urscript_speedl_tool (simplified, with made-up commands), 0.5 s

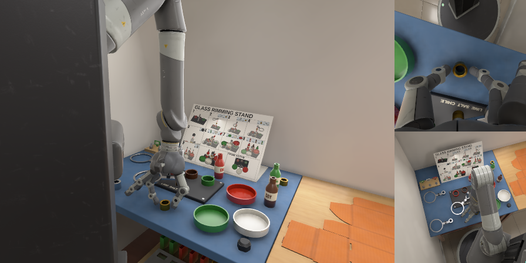R -86 469 732, -5 98 -17, -95 0 30, 42, tips 0 -34 176, 30 125 157, 0 32 178, -30 125 156. Base. Camera 499, 1 29 96, 100 -5 0

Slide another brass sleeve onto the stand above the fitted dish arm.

speedl(in_tool([-0.001, 0.000, 0.007, 0.00, 0.00, 0.00]), a=5)
rq_move(227)
set_thumb([0.000, 0.009, -0.002])
set_index([0.000, 0.000, 0.000])
set_middle([0.000, -0.009, -0.002])
set_ring([0.000, -0.002, 0.002])
set_base([0.000, 0.000, 0.000])
